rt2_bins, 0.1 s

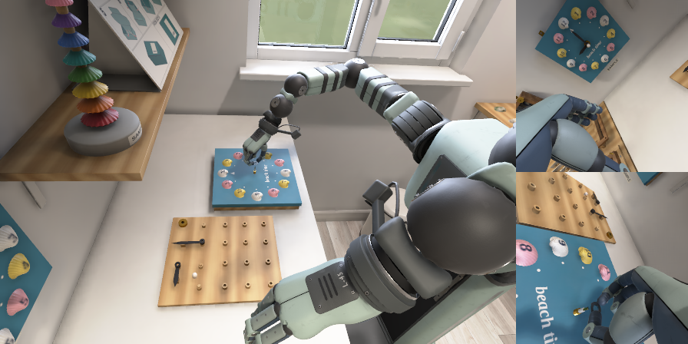R 453 -380 73, 0 0 -100, 90 43 0, 4, tips 14 26 90, 15 49 92, 5 36 57, -8 35 51. L 527 193 334, 0 0 -100, -100 0 0, 81, tips 13 10 103, 18 -89 104, 3 -89 105, -11 -90 102. Base. Camera 615 303 672, -19 -72 -67, -98 19 7

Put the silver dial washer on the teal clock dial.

0 128 128 128 129 127 128 255 128 128 128 128 128 128 128 128 128 128 128 128 128 128 128 128 128 128 0 128 128 128 128 128 128 128 128 128 128 128 128 128 128 128
